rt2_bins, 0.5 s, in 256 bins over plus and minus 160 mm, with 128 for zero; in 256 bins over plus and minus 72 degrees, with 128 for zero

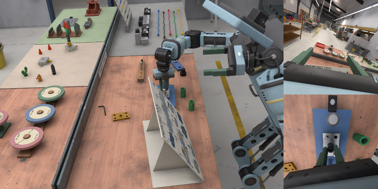R 561 -128 78, 0 1 -100, -97 -25 0, 22. L 412 410 512, 99 -11 -7, -10 -98 16, 110. Base. Camera 564 1382 1013, 7 -84 -54, -100 -4 -7

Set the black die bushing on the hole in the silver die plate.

0 128 128 120 128 128 128 230 128 128 128 128 128 128 0 128 128 128
